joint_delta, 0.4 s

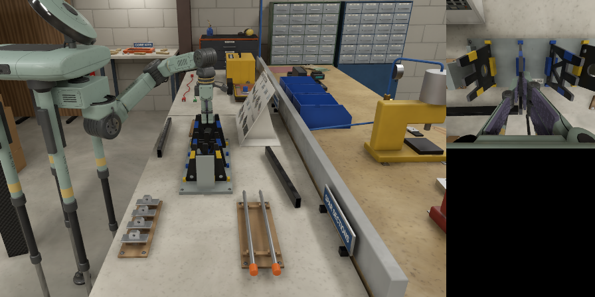R joints -71 113 67 105 62 104 -51, 641 92 180, 1 0 -100, 17 -99 0, 5. Torso joints 610. Base. Camera 926 -1203 643, -15 90 -41, 99 16 -1

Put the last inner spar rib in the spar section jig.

R495482519525516479493495
